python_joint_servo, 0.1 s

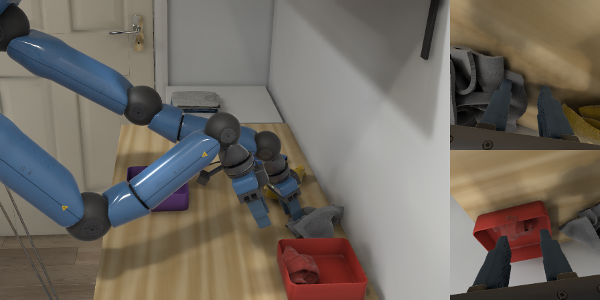R joints -15 32 93 -8 -101 17, 659 -90 930, 42 -3 -91, 9 100 1, 39. L joints -10 55 25 -9 -58 31, 786 126 801, 40 6 -91, -31 95 -7, 35. Torso joints 607. Base. Camera 441 -1133 1590, 11 90 -43, 99 -11 3
right.servo_j([-0.268, 0.550, 1.628, -0.145, -1.762, 0.298])
right.gripper.move(0.039)
left.servo_j([-0.167, 0.963, 0.440, -0.154, -1.009, 0.549])
left.gripper.move(0.035)
torso.move(0.607)
base.move(0.000, 0.000, 0.000)

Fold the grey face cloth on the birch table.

right.servo_j([-0.267, 0.552, 1.624, -0.145, -1.761, 0.298])
left.servo_j([-0.169, 0.969, 0.418, -0.156, -0.993, 0.554])
left.gripper.move(0.030)
